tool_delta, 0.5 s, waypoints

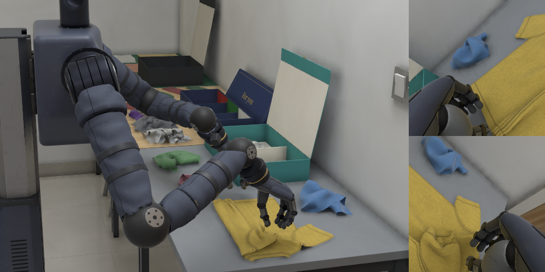R 188 681 1426, -1 100 0, 94 1 34, 14, tips 15 32 124, 21 62 125, 4 62 126, -13 62 122, -28 64 109. L 111 694 1692, -1 100 0, -99 -1 -16, 24, tips 15 -27 125, 21 -66 125, 4 -66 125, -13 -67 121, -28 -69 110. Base. Camera 1556, 1 31 95, 100 -2 0

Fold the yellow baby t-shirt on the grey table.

R513646508500500475501t500500500i500500500m500500500r500500500l500501500 L495403514501500501501t500500500i500500500m500500500r500500500l500500500 B500500500
